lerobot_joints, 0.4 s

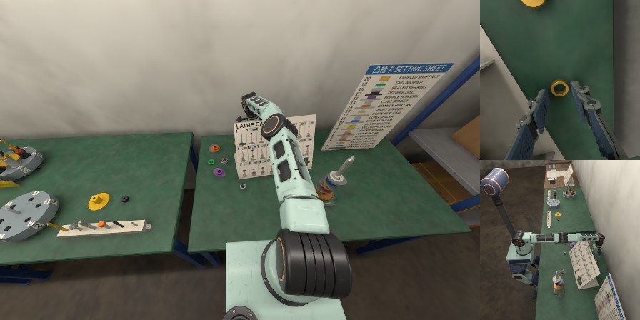R joints 7 86 42 31 123 -75 -74, 728 -21 35, 0 -21 -98, 100 4 0, 39. Torso joints 377. Base. Camera -4 130 747, 62 -4 -78, -6 -100 0
{"j1.pos": 7.0, "j2.pos": 85.5, "j3.pos": 41.9, "j4.pos": 30.8, "j5.pos": 123.2, "j6.pos": -74.9, "j7.pos": -74.4, "grip.pos": 28, "t1.pos": 377.2, "forward.pos": 0.0, "left.pos": 0.0, "turn_left.pos": 0.0}

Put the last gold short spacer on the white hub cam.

{"j1.pos": 7.1, "j2.pos": 86.7, "j3.pos": 41.8, "j4.pos": 29.9, "j5.pos": 122.8, "j6.pos": -74.1, "j7.pos": -74.9, "grip.pos": 28, "t1.pos": 377.3, "forward.pos": -0.2, "left.pos": 0.1, "turn_left.pos": 0.0}
